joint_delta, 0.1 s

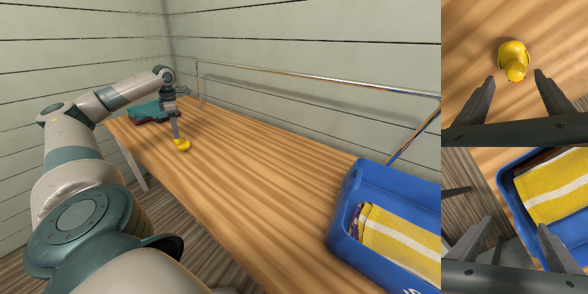R joints 120 63 -96 98 -73 109 -107, 539 -444 243, 0 0 -100, 60 80 0, 80. L joints 92 90 -78 101 92 -104 -19, 432 638 109, 0 0 -100, -50 -87 0, 68. Torso joints 563. Base. Head 42 38. Camera 118 58 501, 59 53 -62, 67 -74 0

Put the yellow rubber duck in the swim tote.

L485506490508497524534500 B500500500
